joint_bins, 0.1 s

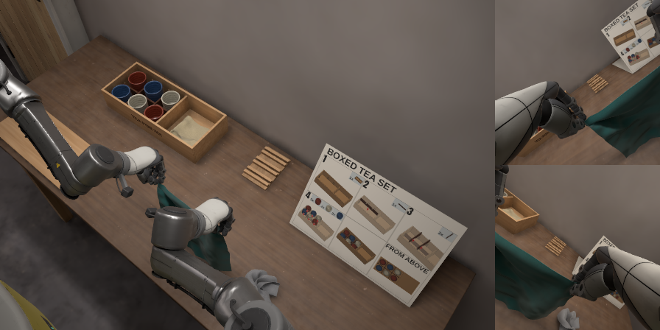R joints 110 65 -109 141 51 -69 108, 558 -137 251, 7 -5 -100, 100 2 7, 0, tips 17 44 135, 26 55 136, 6 54 136, -11 51 131. L joints 99 58 -93 140 53 -81 110, 554 88 251, 7 0 -100, -100 -1 -7, 0, tips 18 -48 133, 27 -59 136, 6 -51 134, -11 -51 132. Torso joints 697. Base. Camera 230 -558 1300, 41 38 -83, 66 -75 -2

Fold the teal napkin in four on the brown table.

126 125 128 123 129 130 125 0 128 128 128 128 128 128 128 128 128 128 128 128 126 127 127 123 127 132 125 0 128 128 128 128 128 128 128 128 128 128 128 128 128 128 128 128
